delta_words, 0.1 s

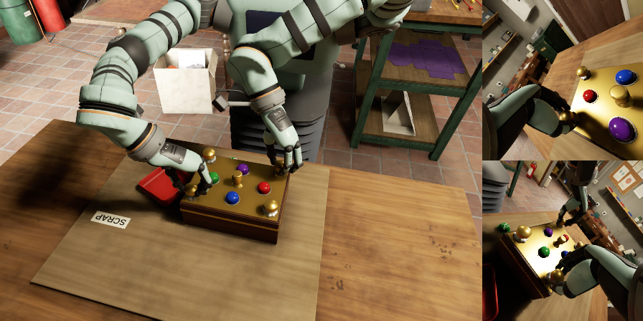R -101 443 379, -1 100 0, 100 1 -9, 18, tips 12 25 104, 20 55 105, 5 55 105. L 68 443 436, 0 100 0, -65 0 76, 17, tips 13 -25 104, 20 -53 105, 5 -55 105. Base. Camera 558, -1 70 71, 100 2 0

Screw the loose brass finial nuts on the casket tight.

R away 1 cw 26 close 15t502515496i499492498m500491497 L right 1 cw 26 close 15t500486496i499506498m500506498 B500500500
